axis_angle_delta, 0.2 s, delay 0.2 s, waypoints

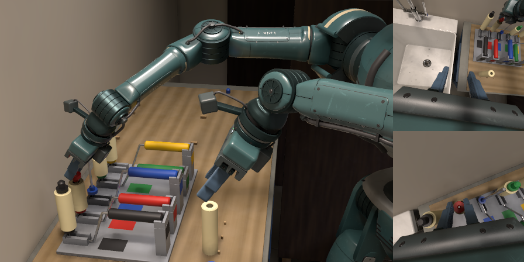R 691 -302 162, 42 -35 -84, -64 -77 0, 24. L 506 84 323, 44 -31 -84, -58 -82 0, 44. Base. Camera 758 752 807, -29 -83 -48, -94 34 -2

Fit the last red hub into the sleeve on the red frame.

right position: 0.0 0.0 -0.6; rotation: -0.37 -0.92 -0.07 0.5; gripper: 0.0
left position: 0.0 0.0 0.0
base: 0.0 0.0 0.0
